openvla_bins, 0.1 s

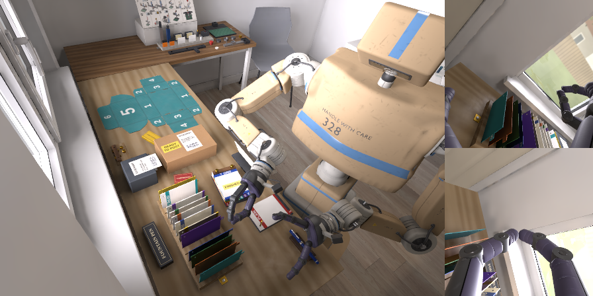R 29 190 712, -53 76 -39, -45 -64 -62, 0, tips 0 -8 145, 0 7 146. L 158 268 701, -89 30 -34, -25 -95 -19, 126, tips 0 91 136, 0 -90 136. Base. Camera 914, 7 -69 -72

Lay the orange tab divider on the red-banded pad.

131 128 129 136 102 132 1 128 128 128 128 128 128 128 128 128 128 128 128 255 128 128 128 128 128 128 128 128 128
